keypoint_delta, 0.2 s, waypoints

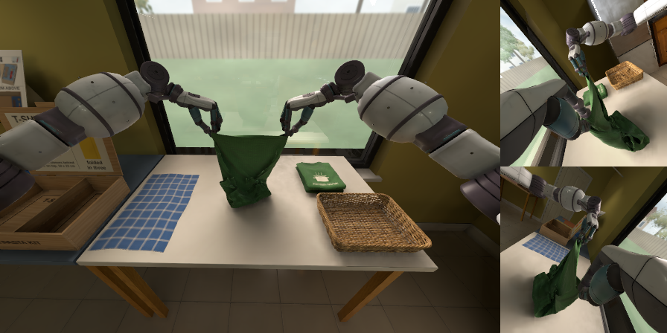R 151 262 616, -25 97 6, -94 -26 22, 0, tips 17 48 153, 26 61 154, 7 59 154. L -146 266 621, 25 97 4, -95 25 -19, 0, tips 23 -49 153, 39 -61 155, 6 -61 154. Base. Head 0 35. Camera 581, 0 57 82, 100 0 0

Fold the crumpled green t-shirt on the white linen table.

R502463483495500500495500499t507526490i503483492m500493496 L495465482507498500507497499t502477490i490516493m500508496 B500500500
